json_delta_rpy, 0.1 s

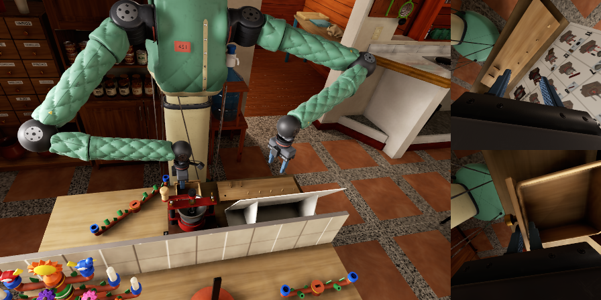R 412 -76 48, 0 0 -100, 100 0 0, 13. L 499 327 211, 0 0 -100, 91 41 0, 61. Base. Camera 1236 -127 975, -73 21 -65, 21 97 9

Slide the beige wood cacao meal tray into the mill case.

{"right": {"position": {"x": 0.3, "y": -0.7, "z": -0.3}, "grip": 0.05}, "left": {"position": {"x": -0.2, "y": -0.7, "z": -0.2}}}
